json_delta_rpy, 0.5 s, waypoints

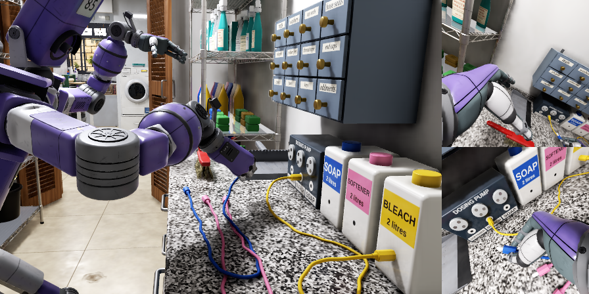R 601 -186 81, 47 62 -63, 57 -76 -32, 7, tips 15 29 124, 16 57 125, 7 45 63, -10 43 56. L 499 276 388, 27 -81 -51, -95 -30 -2, 96, tips 15 12 123, 21 -106 124, 4 -106 125, -13 -107 122. Base. Camera 237 -1006 338, 33 92 -21, 94 -33 2

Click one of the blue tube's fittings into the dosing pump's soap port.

{"right": {"position": {"x": 60.2, "y": -50.4, "z": -1.3}, "rotation": {"roll": 7.5, "pitch": 10.2, "yaw": -30.7}, "grip": 0.00, "thumb": {"thumb_x": 1.1, "thumb_y": 12.8, "thumb_z": -3.7}, "index": {"index_x": 1.4, "index_y": -12.5, "index_z": -4.7}, "middle": {"middle_x": 0.0, "middle_y": -0.6, "middle_z": 0.3}, "ring": {"ring_x": 0.0, "ring_y": 0.0, "ring_z": -0.1}}, "left": {"position": {"x": 0.1, "y": 0.1, "z": 0.0}}, "base": {"forward": -0.1, "left": 0.0, "turn_left": 0.0}}
